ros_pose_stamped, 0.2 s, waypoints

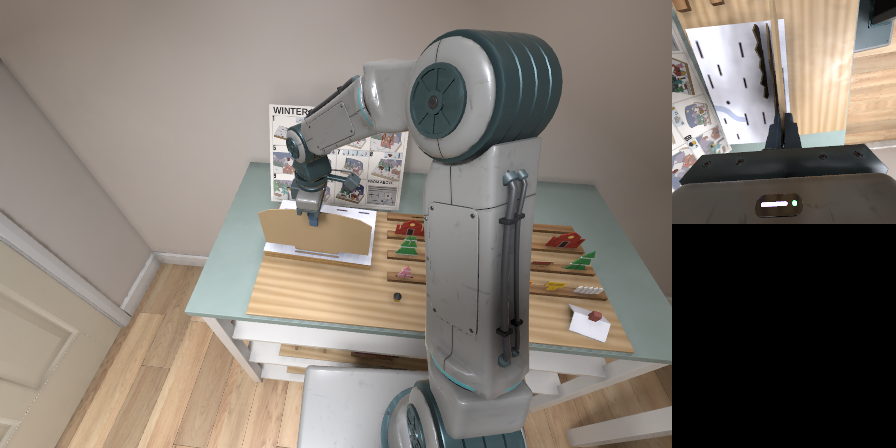R 481 230 981, 0 2 -100, -99 11 0, 2. Base. Camera 1 154 1543, 64 3 -77, 5 -100 0
pose: {position: {x: 0.4815, y: 0.2304, z: 0.9809}, orientation: {x: -0.667, y: 0.745, z: 0.005, w: 0.006}}
gripper: {position: 0.0025}
base: {forward: 0.0000, left: 0.0000, turn_left: 0.000}

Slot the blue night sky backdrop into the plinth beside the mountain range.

pose: {position: {x: 0.4814, y: 0.2295, z: 0.9779}, orientation: {x: -0.667, y: 0.745, z: 0.005, w: 0.007}}
gripper: {position: 0.0001}
